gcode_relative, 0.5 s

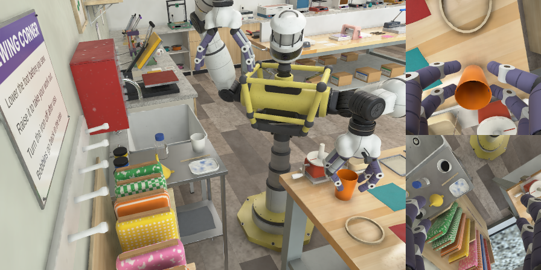R 549 -158 1396, 0 0 -100, -17 99 0, 202, tips 29 -117 235, 29 116 235, -29 116 235, -29 -116 235. L 653 408 988, 0 0 -100, 34 -94 0, 53, tips 29 40 228, 29 -38 227, -29 -48 229, -29 48 229. Camera 1719 347 1768, -76 -42 -49, -45 89 -6

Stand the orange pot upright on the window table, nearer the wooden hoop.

T2 G91 G1 X2.5 Y-1.5 Z12.5 A0.0 B0.0 C0.0 S47.8
T2 M100 (thumb) 0.0 -1.1 0.2
